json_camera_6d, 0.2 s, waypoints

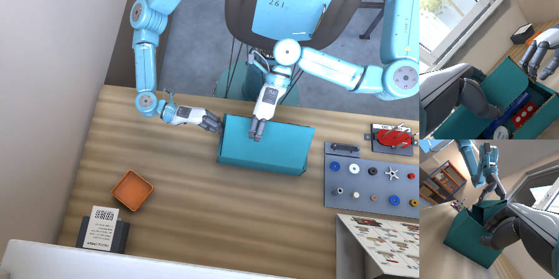R 20 -33 957, 70 46 54, 63 -5 -77, 19, tips 15 31 124, 21 64 125, 3 66 126. L 135 -38 886, -8 55 83, 29 -78 55, 61, tips 15 -7 124, 21 -84 126, 4 -83 125. Base. Camera 969, 0 -33 -94
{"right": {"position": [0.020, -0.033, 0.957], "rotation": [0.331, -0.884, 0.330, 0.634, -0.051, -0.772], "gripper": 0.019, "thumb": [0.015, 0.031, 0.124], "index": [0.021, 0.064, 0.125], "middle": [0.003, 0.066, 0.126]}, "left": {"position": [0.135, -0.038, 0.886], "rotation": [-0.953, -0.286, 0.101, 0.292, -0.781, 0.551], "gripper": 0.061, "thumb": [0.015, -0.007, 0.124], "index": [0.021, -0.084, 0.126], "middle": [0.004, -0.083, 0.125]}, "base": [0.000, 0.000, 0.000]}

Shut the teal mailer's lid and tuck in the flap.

{"right": {"position": [0.020, -0.028, 0.974], "rotation": [0.334, -0.888, 0.315, 0.656, -0.021, -0.754], "gripper": 0.003, "thumb": [0.015, 0.031, 0.124], "index": [0.021, 0.053, 0.122], "middle": [0.004, 0.046, 0.119]}, "left": {"position": [0.136, -0.034, 0.904], "rotation": [-0.953, -0.285, 0.102, 0.287, -0.744, 0.603], "gripper": 0.048, "thumb": [0.015, -0.012, 0.124], "index": [0.022, -0.084, 0.126], "middle": [0.004, -0.084, 0.125]}, "base": [0.000, 0.000, 0.000]}
